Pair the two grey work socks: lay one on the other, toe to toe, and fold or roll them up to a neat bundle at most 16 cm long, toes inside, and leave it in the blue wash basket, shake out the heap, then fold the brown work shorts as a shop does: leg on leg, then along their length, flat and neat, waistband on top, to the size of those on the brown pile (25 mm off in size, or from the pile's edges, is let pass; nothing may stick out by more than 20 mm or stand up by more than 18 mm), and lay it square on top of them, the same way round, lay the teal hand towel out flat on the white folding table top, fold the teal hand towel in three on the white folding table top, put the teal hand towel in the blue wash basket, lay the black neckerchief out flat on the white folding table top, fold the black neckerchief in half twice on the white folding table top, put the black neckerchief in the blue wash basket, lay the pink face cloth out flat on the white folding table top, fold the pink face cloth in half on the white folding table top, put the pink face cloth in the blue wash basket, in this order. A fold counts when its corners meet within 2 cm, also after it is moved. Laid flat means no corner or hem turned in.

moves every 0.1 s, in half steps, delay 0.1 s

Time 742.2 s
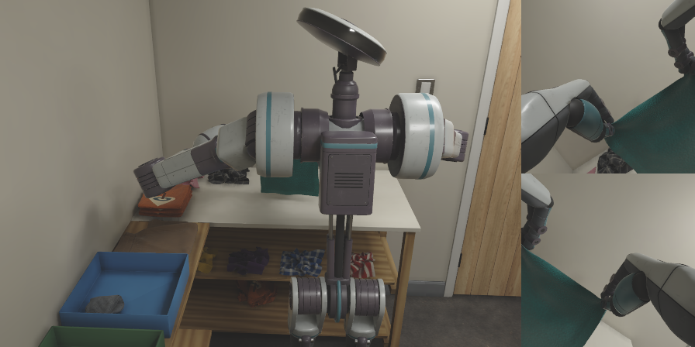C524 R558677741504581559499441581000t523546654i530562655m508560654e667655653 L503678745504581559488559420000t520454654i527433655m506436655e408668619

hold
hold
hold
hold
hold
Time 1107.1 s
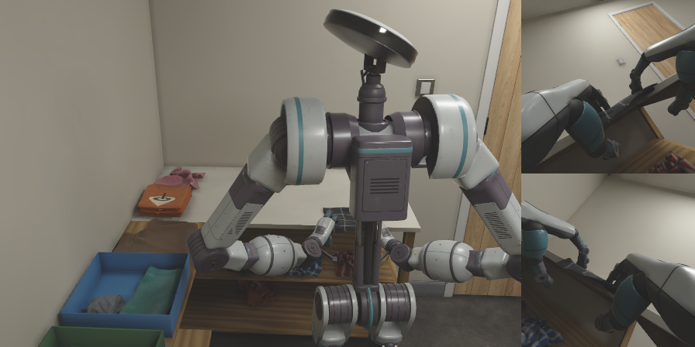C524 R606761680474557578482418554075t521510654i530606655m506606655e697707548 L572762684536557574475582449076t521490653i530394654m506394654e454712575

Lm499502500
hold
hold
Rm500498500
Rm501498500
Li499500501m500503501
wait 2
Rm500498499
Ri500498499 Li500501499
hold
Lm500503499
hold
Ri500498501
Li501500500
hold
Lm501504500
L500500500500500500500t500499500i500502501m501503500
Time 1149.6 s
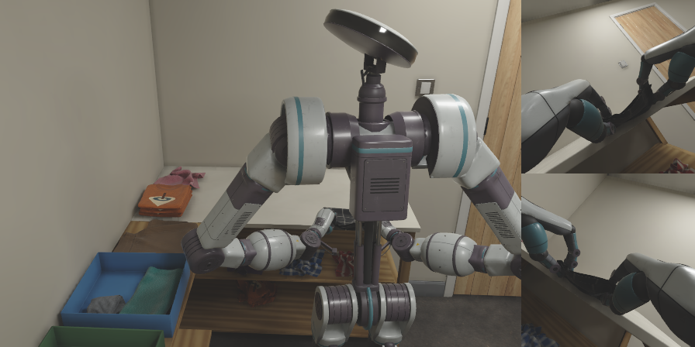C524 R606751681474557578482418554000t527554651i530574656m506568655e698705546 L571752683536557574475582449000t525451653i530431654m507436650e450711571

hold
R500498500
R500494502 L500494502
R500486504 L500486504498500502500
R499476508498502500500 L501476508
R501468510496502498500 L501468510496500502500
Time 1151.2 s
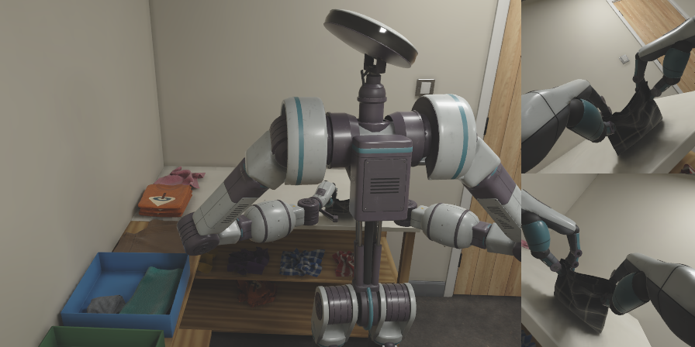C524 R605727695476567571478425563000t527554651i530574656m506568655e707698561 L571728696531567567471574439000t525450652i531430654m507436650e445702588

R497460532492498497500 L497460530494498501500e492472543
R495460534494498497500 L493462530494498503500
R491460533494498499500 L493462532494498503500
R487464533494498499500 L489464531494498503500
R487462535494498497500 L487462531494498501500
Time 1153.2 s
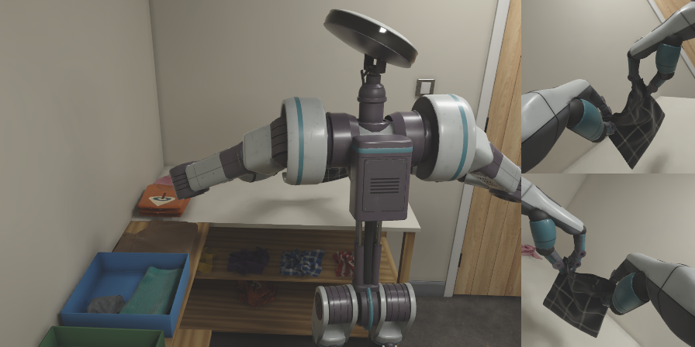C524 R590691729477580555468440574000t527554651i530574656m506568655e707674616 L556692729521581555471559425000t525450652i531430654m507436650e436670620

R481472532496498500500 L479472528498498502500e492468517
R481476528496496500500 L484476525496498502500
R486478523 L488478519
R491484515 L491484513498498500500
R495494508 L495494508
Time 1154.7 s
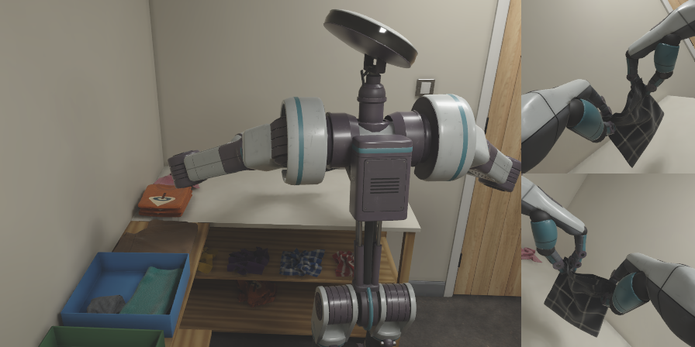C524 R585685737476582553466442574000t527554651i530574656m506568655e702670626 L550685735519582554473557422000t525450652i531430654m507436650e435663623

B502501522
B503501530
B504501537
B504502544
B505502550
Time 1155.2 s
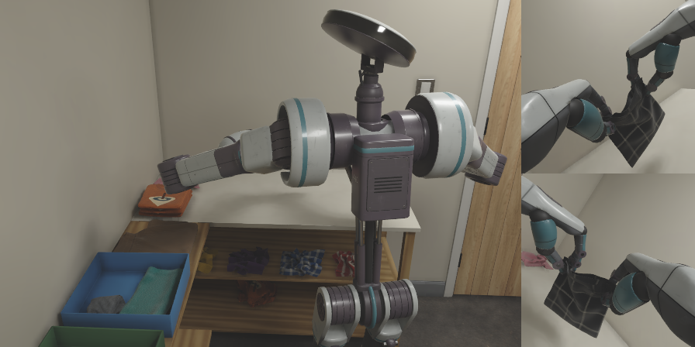C524 R563685739470582550458442570000t527554651i530574656m506568655e692670642 L529685733512582556482557420000t525450652i531430654m507436650e427663609

B505502556
B506502563
R500500500 B507503568
B507503573
B507504576
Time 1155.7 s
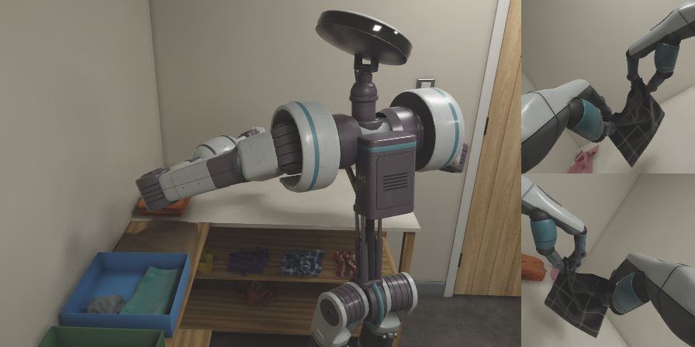C524 R519685735460582541443442559000t527554651i530574656m506568655e667670670 L487685722499582557501557418000t525450652i531430654m507436650e416663578

B507504580
B508504583
B508503586
B508503588
B508504588
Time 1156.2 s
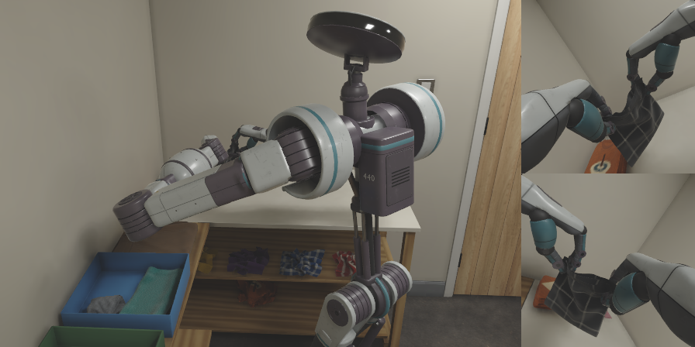C524 R464685716449582528428442539000t527555651i530574656m506568655e625670697 L437685693483582554525557422000t525450652i531430654m507436650e413663534

B509504588
B509504588
B508503587
B508504585
B508504582
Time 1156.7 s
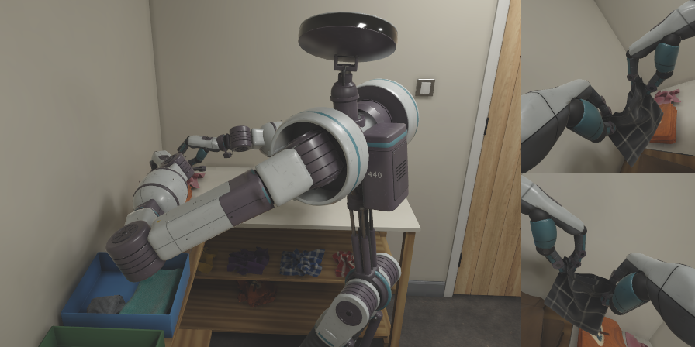C524 R416685679443582510420442515000t527555651i530574656m506568655e574670711 L397686649467582546548557433000t525450652i531430654m507436650e423663490

B508503579
B507503576
B506503572
B506503566
B506502561
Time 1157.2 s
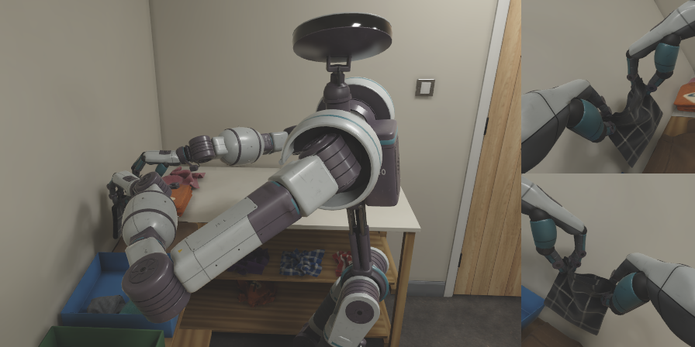C524 R386685637442582495419442493000t527555651i530574656m506568655e530670710 L375686603456582536564557449000t525450652i531430654m507436650e443663457

B505502555
B505502549
B504502541
B504501535
B503501528
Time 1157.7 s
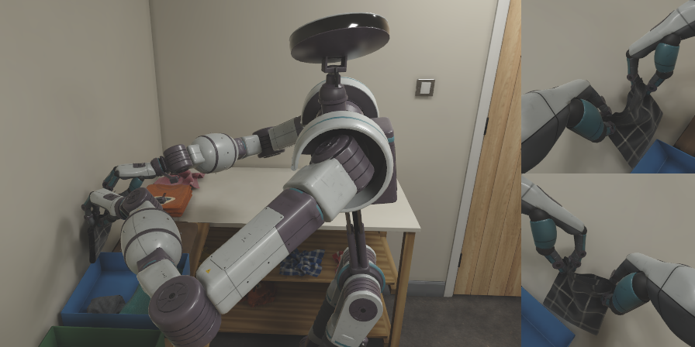C524 R373685607444582486421442480000t527555651i530574656m506568655e503670703 L368685572450582528572557460000t525450652i531430654m507436650e459663439

B502501520
B501501512
hold
hold
hold
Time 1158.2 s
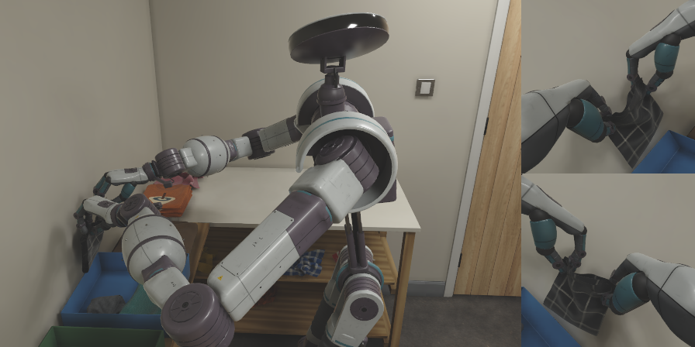C524 R370685599445582483422442476000t527555651i530574656m506568655e496670701 L367685564449582526573557463000t525450652i531430654m507436650e463663435

hold
hold
hold
R504506498 L504502498
R506512497 L508506497
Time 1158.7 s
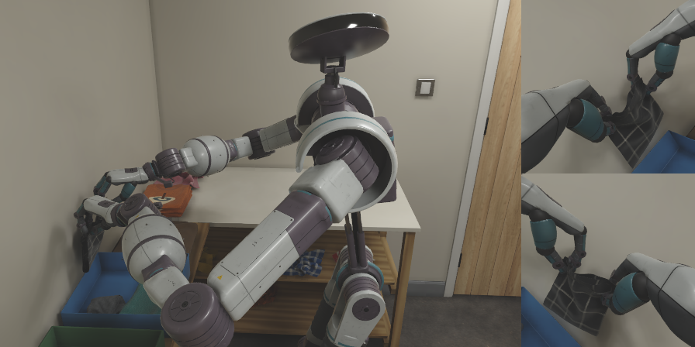C524 R371685599445582483422442477000t527555651i530574656m506568655e496670701 L368685565449582526573557463000t525450652i531430654m507436650e463663435

R513520493 L512512495
R515526491500502498500 L517514493500500498500
R517534489 L519520492498502498500
R517538489500502498500 L521522490
R519542490502502498500 L521526492
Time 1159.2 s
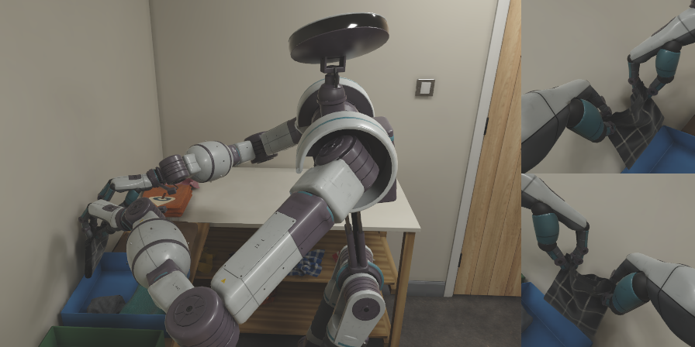C524 R374693597446582484421443477000t527555651i530574656m506568655e499675699 L372690563450583525573556462000t525450652i531430654m507436650e467665433

R517542489502502498500 L519528494500500498500
R515544491502502496500e509516493 L514530495
R512544495e508514495 L512530495498502498500
R510542495500502498500e511518493 L510530495498502498500
R510546495500502498500 L510536497
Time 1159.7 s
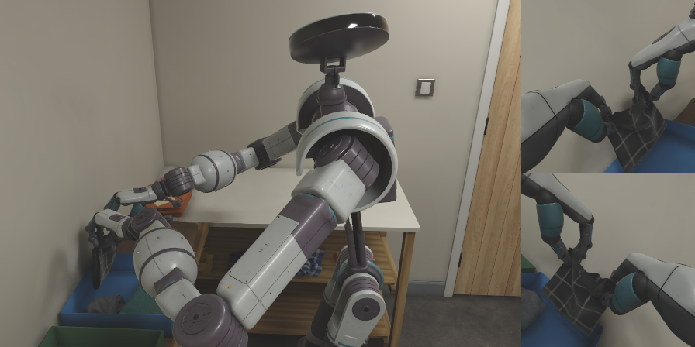C524 R378704595447584486419445478000t527555651i530574656m506568655e502680697 L376697561451584525574555461000t525450652i531430654m507436650e470668431

R508544495500502498500 L510536497500502498500
R506544497500502498500 L508536499500502498500e506506499
R504542496500502498500 L504534498498502498500e504504498
R504538498 L502532498e506508501
R502528500 L502526500500502498500
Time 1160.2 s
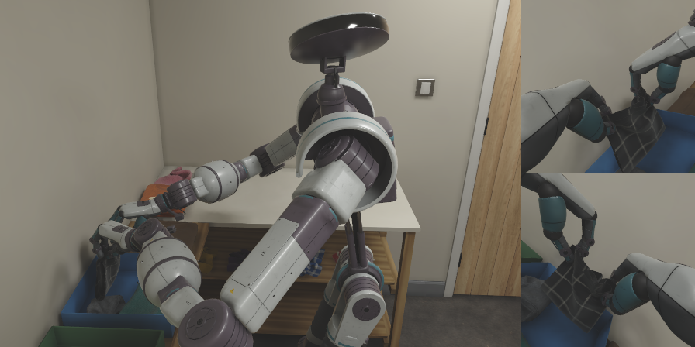C524 R380714594448584487418446479000t527555651i530574656m506568655e505686694 L377706561453585525574553459000t525450652i531430654m507436650e472670431

R502520500 L502518500
R502510500500500498500 L502508500
hold
hold
hold
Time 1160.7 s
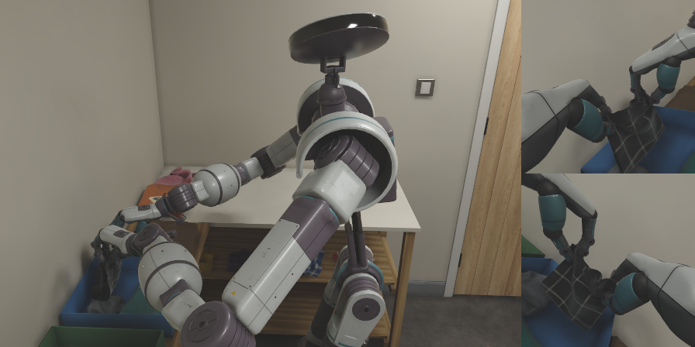C524 R380717595449585487418447479000t527555651i530574656m506568655e506687694 L378709561454585526574553459000t525450652i531430654m507436650e473671431

hold
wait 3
R502504498 L502504500
R504508498500502500500 L506510499
R506514499 L512516499
R510516499 L516520499498500498500
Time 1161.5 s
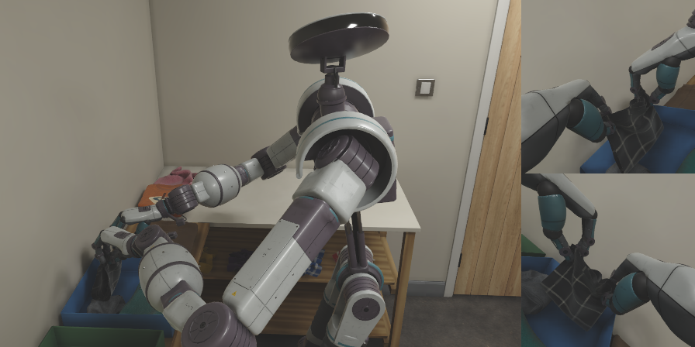C524 R381719594449585487417447480000t527555651i530574656m506568655e507688693 L379711561454585526574553459000t525450652i531430654m507436650e474672431

R512520499500502500500 L518524500
R514524499 L520526500
R514524499502502500500 L522530498498502498500
R514522499502502500500e510506499 L522530498
R514522499500502498500 L522528498
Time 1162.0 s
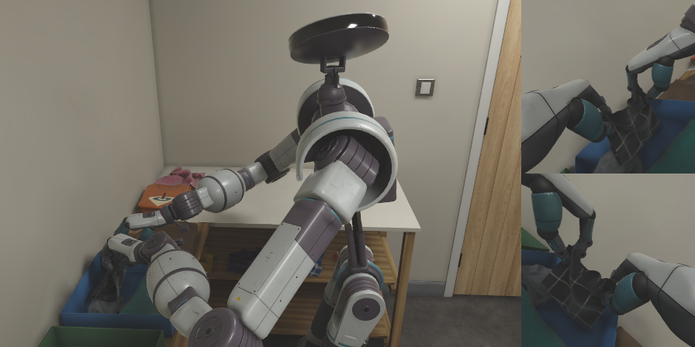C524 R384724594449585488417447481000t527555651i530574656m506568655e510691692 L384718560455586525575551458000t525450652i531430654m507436650e477675431

R512524501500502498500 L522532500
R514524499500502498500 L522530500498500498500e510508497
R514522497 L522530498498502498500e508504497
R514520499500502500500 L520528498498502498500e510504495
R514520499500502498500 L522532498498502496500e512510497
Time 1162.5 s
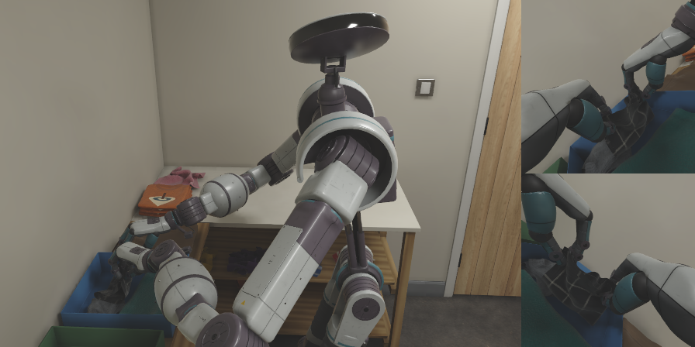C524 R388730594450586489416448482000t527555651i530574656m506568655e513693692 L390726560457587524575550456000t525450652i531430654m507436650e481678430

R514518499500502498500 L522528498e510510497
R512518499502502498500 L522528498498502498500
R512518499 L520528500498502498500
R510512499500502500500 L516522499
R508510499 L514518499500500498500
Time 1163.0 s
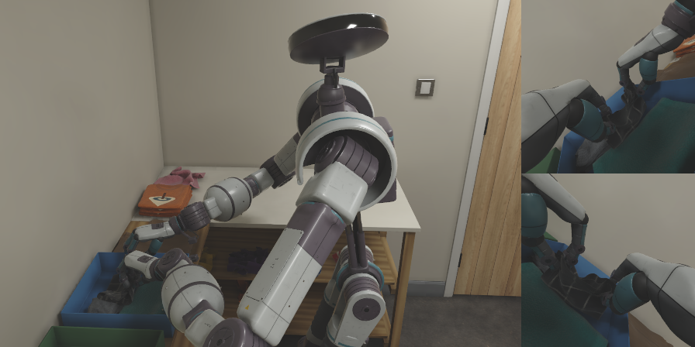C524 R391734594450586491415449483000t527555651i530574656m506568655e516696691 L395733560459588524575548455000t525450652i531430654m507436650e483681429

R506508501 L510512499
hold
hold
hold
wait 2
L500502500
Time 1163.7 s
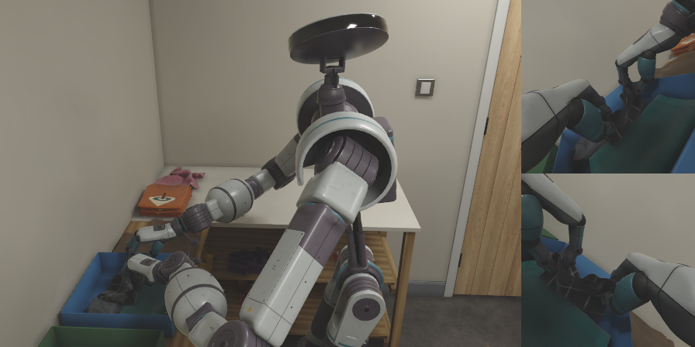C524 R392735594450586491415449483000t527555651i530574656m506568655e517696691 L397734560459588524576547455000t525450652i531430654m507436650e484681429

R500502498 L502502500
R502502498 L502504500
R504504500500500498500 L504504500
R504504500 L504506500
R504506500 L506506501
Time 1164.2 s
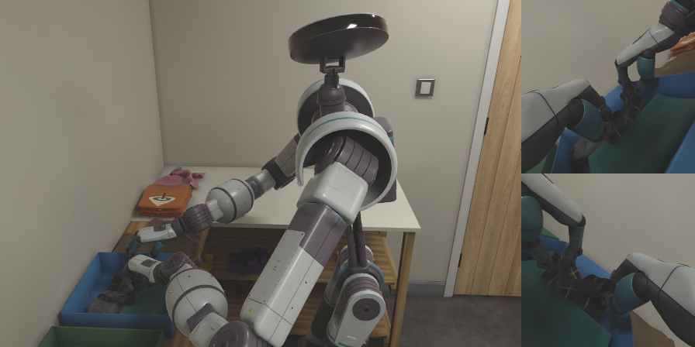C524 R393736594451587491415450483000t527555651i530574656m506568655e517696691 L397735560459588524576547455000t525450652i531430654m507436650e485682429

R504506498 L506508499
R504506500 L506508499
R506506499 L506508499
R506506501 L506508501
R506506499 L508508501498502498500
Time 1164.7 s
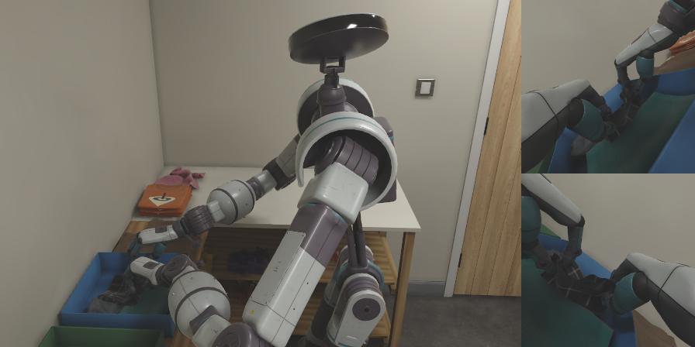C524 R394738593451587491415450483000t527555651i530574656m506568655e518697690 L399738560459588524576547455000t525450652i531430654m507436650e487683429

R504506500 L506508501
R504506498 L504508498500500500500
R504506500 L506508499
R504504500 L506506499
R502502500
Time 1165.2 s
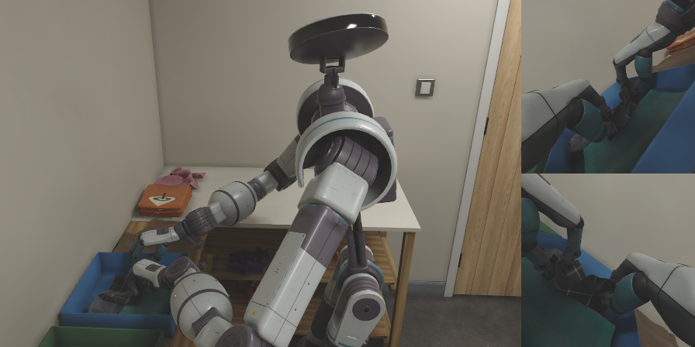C524 R395739593451587491415450483000t527555651i530574656m506568655e519698690 L401739559460588524576547454000t525450652i531430654m507436650e488684429

hold
R500502500
L500502500
hold
hold
hold
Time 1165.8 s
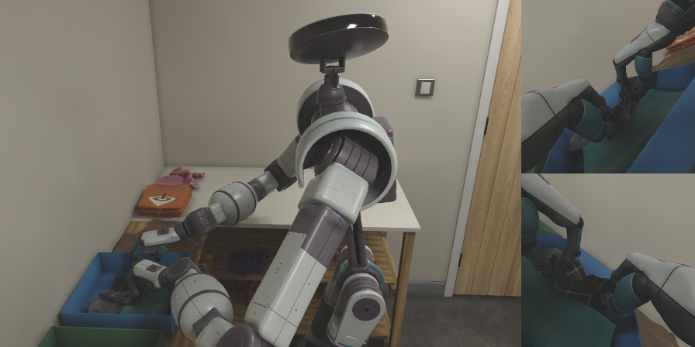C524 R395739593451587491415450483000t527555651i530574656m506568655e519698690 L401740559460588524576547454000t525450652i531430654m507436650e488684429

hold
R502500500 L502500500
R504500498500500498500
R506500499 L504498498498500498500
R508498499500500498500 L506498499
R510500501500500498500 L508498499498498498500
R510500501500500498500 L508500499498498496500
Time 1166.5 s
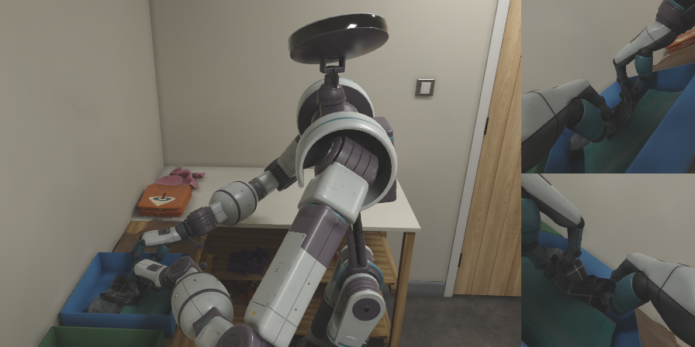C524 R397739593452587491414452483000t527555651i530574656m506568655e520697691 L402740559461589523577545454000t525450652i531430654m507436650e488684429

R510500499500500498500 L506500499
R508498499500500498500 L506500497498500498500
R510500499500500496500e497490506 L508500497498498498500e496492496
R510500499e497490508 L508498497498498498500
R508498499500500498500 L508498499
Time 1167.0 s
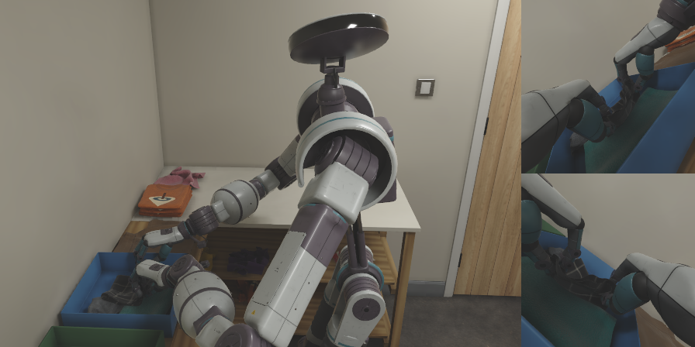C524 R399739593454588491413453483000t527555651i530574656m506568655e520696692 L404739558462590521578543455000t525450652i531430654m507436650e487682428

R510502499 L508502499498500496500
R510498499500500498500 L506498499
R510500499 L506496499498498498500
R510500499502500496500 L508500497498498496500
R510500499 L508500499
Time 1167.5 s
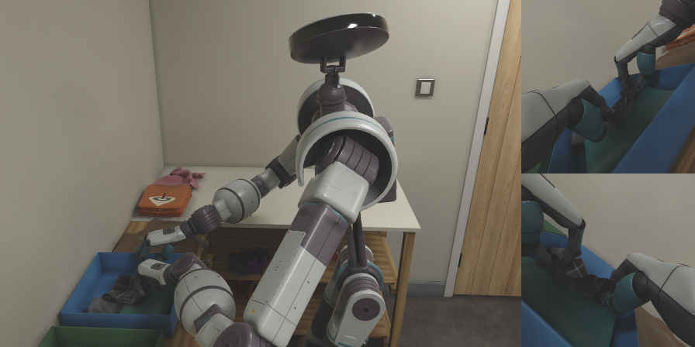C524 R402739593456589491412455483000t527555651i530574656m506568655e521696693 L406739558465592520580540455000t525450652i531430654m507436650e487681428

R508498501500500498500 L506498499
R508502501 L506500499498500498500
R504500500500500498500 L504498498
R502500500
hold
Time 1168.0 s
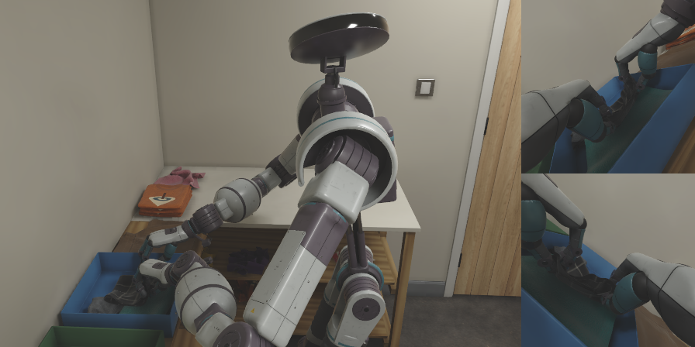C524 R404739593457590492412457483000t527555651i530574656m506568655e521695693 L407739557466592519580539455000t525450652i531430654m507436650e487681427

hold
R500498500
hold
hold
Rt498488503i499508500m500508500
Rt498482503
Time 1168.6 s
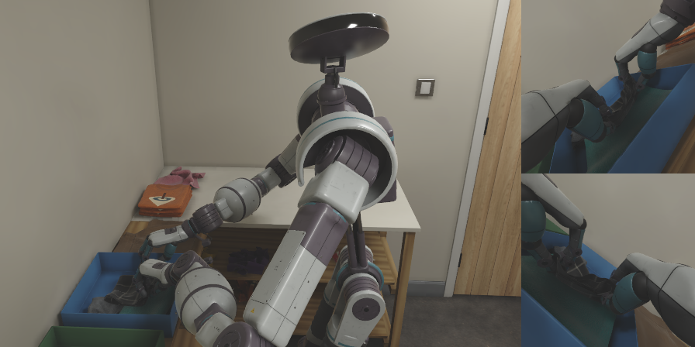C524 R404739593458590492411457483000t527554651i530575656m506570654e521695693 L407739557466592519580539455000t525450652i531430654m507436650e487681427

Ri500508500m500508499
Ri500506499m500510500
Ri500503499
Ri500501499
hold
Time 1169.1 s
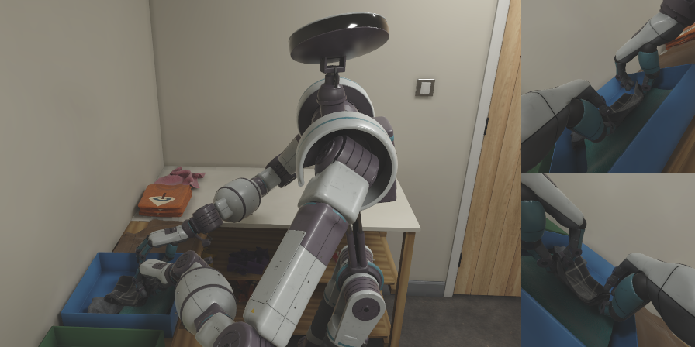C524 R404739593458590492411457483027t525537654i530584655m506584654e521695693 L407739557466592519580539455000t525450652i531430654m507436650e487681427

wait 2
Lt499514501i499492500m499489502
hold
Li499491501m500489503
Li500492501m500488503
Lm500491502
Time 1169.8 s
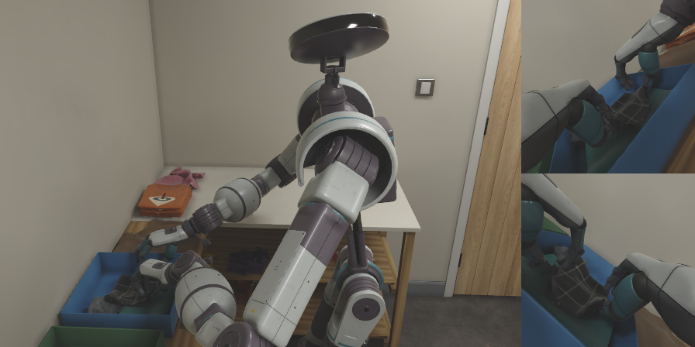C524 R404739593458590492411457483027t525537654i530584655m506584654e521695693 L407739557466592519580539455020t524463653i530421654m506424653e487681427

hold
hold
hold
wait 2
R502498500 L500500496
R506496503 L501498492
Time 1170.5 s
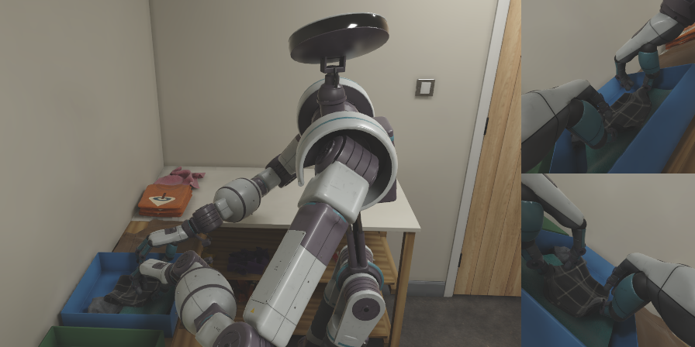C524 R404739593458590492411457483027t525537654i530584655m506584654e521695693 L407739557466592519580539455027t524464653i530417655m506417655e487681427

R510494505 L501496486
R514492505 L502494482
R514488505 L502492480
R516486505 L504490480
R516484505 L504488480
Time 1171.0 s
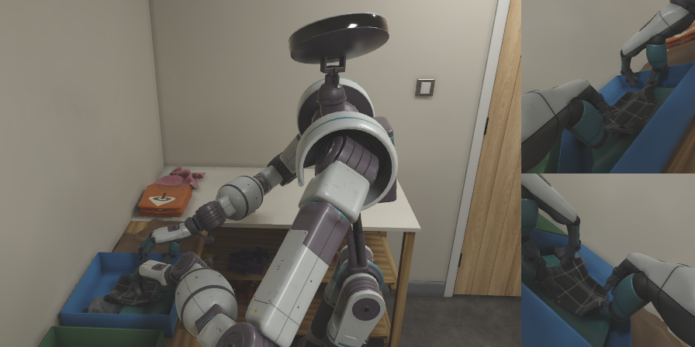C524 R407736594457590492412457483027t525537654i530584655m506584654e523694696 L408737553466592519580539455027t524464653i530417655m506417655e489678424

R516482505 L504486480
R513480507 L504482482
R514478505 L505480484
R510478505 L505478488
R508478505e497484514 L505478492e495482490
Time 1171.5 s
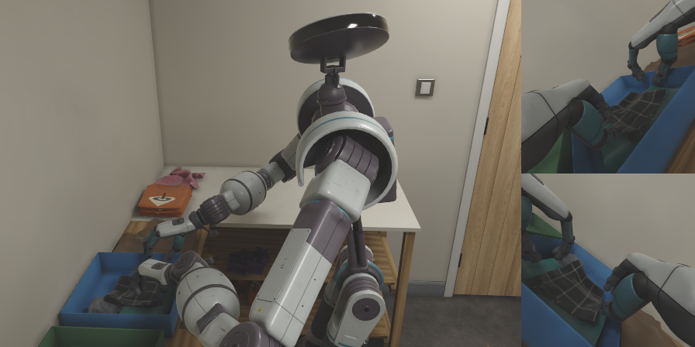C524 R411731596458590492411457483027t525537654i530584655m506584654e525691699 L409733549466592519580539455027t524464653i530417655m506417655e491674420

R504478504500498496500 L502478498498498498500
R504478502501498494500 L500478498498498496500
R502476500501498492500 L500476502499500494500
R504478500503498490500 L500478500497500494500
R502478502503498490500 L502476500497500494500
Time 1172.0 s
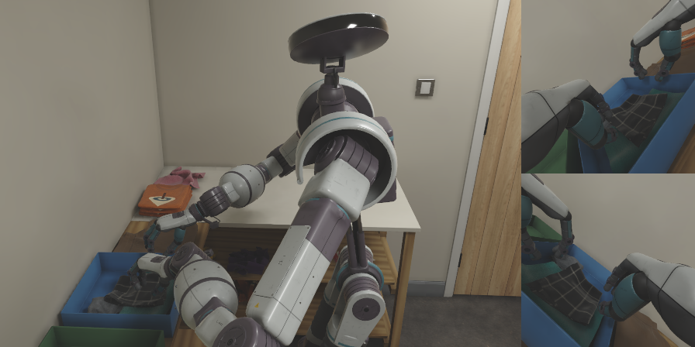C524 R412725596462592492410461481027t525537654i530584655m506584654e521687702 L410727548469594517582535455027t524464653i530417655m506417655e488670419

R502478502503496492500 L502476500497500494500
R500476502501496492500 L502474500497500494500
R500476502501498492500 L502474500496500496500
R500476502501498492500 L500474500496500496500
R502478500503498492500 L500474500497500494500
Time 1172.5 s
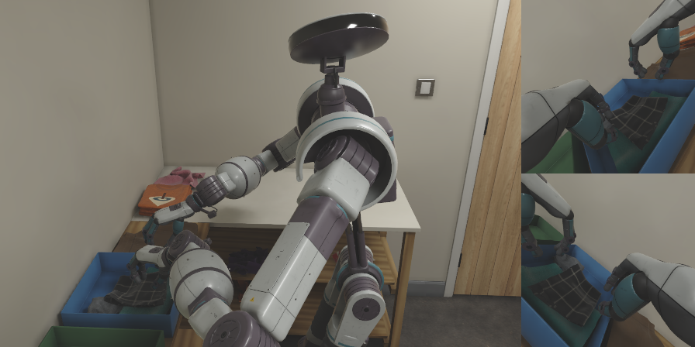C524 R413720597469595492408468478027t525537654i530584655m506584654e517682704 L410720548473595514584530454027t524464653i530417655m506417655e484666418

R500478500503498492500 L500476502e484480501
R500482500501498492500 L500478502498500496500
R498486500501498494500 L500484500498500496500
R500490500 L500490500
hold
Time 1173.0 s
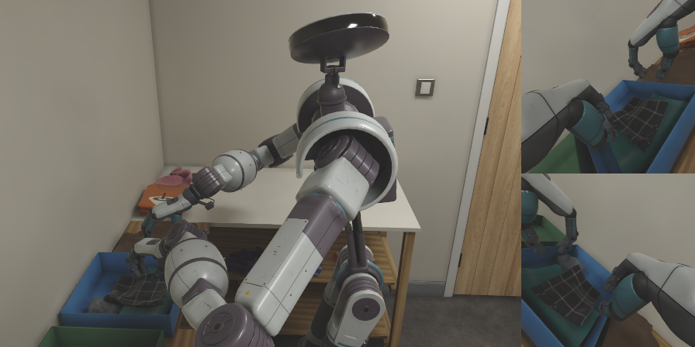C524 R413716597474596493406474477027t525537654i530584655m506584654e513679704 L410716548477596513585526454027t524464653i530417655m506417655e482662418

L500498500
hold
R498500500
hold
hold
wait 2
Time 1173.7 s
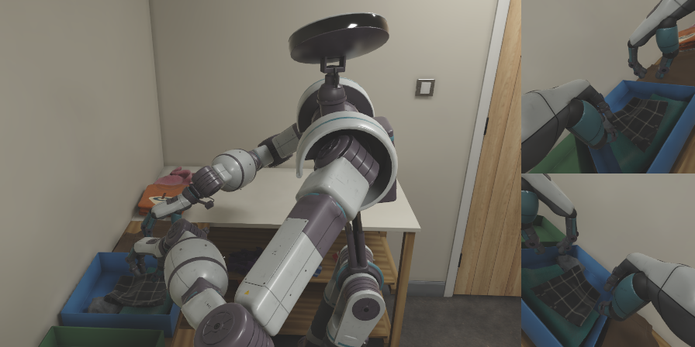C524 R413715597474596493406473477027t525537654i530584655m506584654e513679704 L410715548477596513585526454027t524464653i530417655m506417655e481662418

hold
L498504502500502500500t497497500i500504500m500504500
L497508506500506500500t497495500i500506500m500505500
L495512510500510500500i500506500m500505500
L493516513500512500500t499496500i500506500m500505500
L491520515502514500500t500496500i500506500m500505500
R498500502 L490524517502518500500t500496500i500506500m500505500
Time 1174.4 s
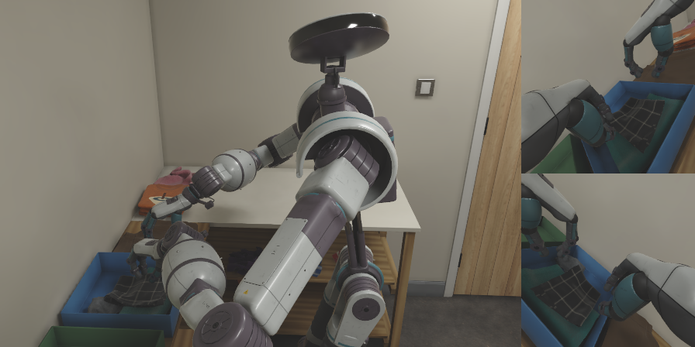C524 R413715597474596493406473477027t525537654i530584655m506584654e513679704 L409718551478596514581526448014t521458653i530424655m506423655e480663419

L493526515502518502500t500497500m500505500
L493526513502518502500t500494498i500506498m500503499
L495528514502518500500t499500500i500501500m500502500
L493526511500520500500t500500501m500501500
L497528512500520500500t500502501
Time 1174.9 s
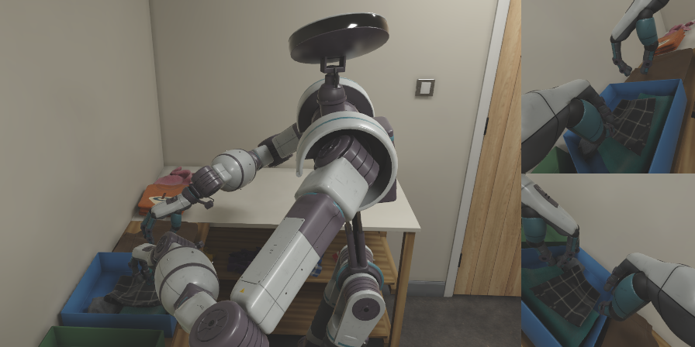C524 R412715597474596493406473477027t525537654i530584655m506584654e513679704 L407725555480596519571528436003t521453653i530431654m506429655e478662421

L497526510502518502500
L499528508502518500500
L497526506502518500500
L498528504502514500500
L502530504500510500500
